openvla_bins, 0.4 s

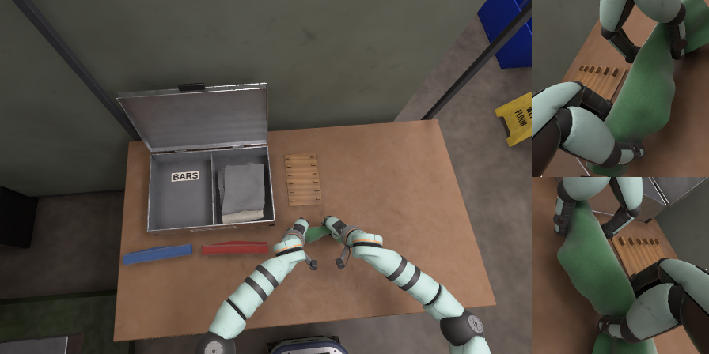R 208 176 1005, 0 34 94, -53 -80 29, 12, tips 15 27 105, 18 53 106, 4 49 105. L 109 183 1002, 0 35 94, -37 87 -33, 14, tips 15 -23 105, 18 -50 106, 4 -49 105. Base. Camera 1891, 0 -35 -94

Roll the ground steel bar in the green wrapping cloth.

127 113 122 128 128 128 0 128 128 128 128 129 128 128 128 128 127 113 122 128 128 128 0 128 128 128 128 128 128 128 128 128 128 128 128
